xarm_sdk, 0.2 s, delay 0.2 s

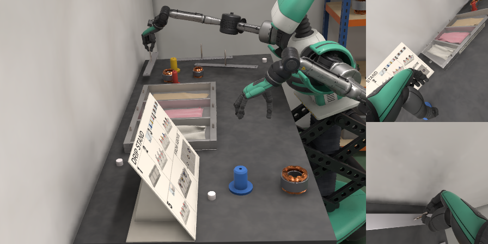R 702 -577 126, 1 0 -100, 76 -65 1, 0, tips 16 39 123, 17 56 124, 7 45 63, -10 43 56, -22 42 51. L 419 431 198, 0 0 -100, -90 44 0, 71, tips 15 -4 125, 22 -89 126, 4 -90 126, -13 -90 122, -27 -92 108. Base. Camera 768 1659 845, -8 -88 -46, -99 13 -7
right.set_servo_cartesian([702.2, -577.2, 125.9, 179.5, -0.4, 49.1])
right.set_gripper_position(0)
right.move_thumb(15.5, 39.0, 123.0)
right.move_index(16.7, 56.3, 123.8)
right.move_middle(6.7, 44.6, 62.9)
right.move_ring(-10.0, 43.4, 55.7)
right.move_little(-21.8, 41.7, 51.1)
left.set_servo_cartesian([419.0, 431.4, 198.0, -179.7, -0.1, -116.0])
left.set_gripper_position(625)
left.move_thumb(14.9, -3.9, 124.7)
left.move_index(21.5, -89.5, 126.0)
left.move_middle(3.8, -89.7, 125.8)
left.move_ring(-12.9, -90.1, 121.7)
left.move_little(-27.3, -91.8, 108.3)
base.move(0.0, 0.0, 0.0)

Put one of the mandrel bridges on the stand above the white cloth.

right.set_servo_cartesian([701.5, -577.0, 131.9, 179.5, -0.5, 49.1])
right.move_thumb(17.4, 54.0, 116.9)
right.move_index(19.0, 42.1, 117.7)
right.move_middle(6.7, 44.6, 62.7)
right.move_ring(-10.1, 43.7, 55.5)
right.move_little(-21.1, 40.8, 52.0)
left.set_servo_cartesian([418.6, 431.3, 198.0, -179.7, -0.1, -116.0])
left.set_gripper_position(624)
left.move_thumb(15.0, -3.9, 124.7)
left.move_index(21.5, -89.7, 126.0)
left.move_middle(3.8, -89.9, 125.8)
left.move_ring(-12.8, -90.3, 121.7)
left.move_little(-27.5, -91.4, 108.7)
base.move(0.2, 0.1, 0.0)
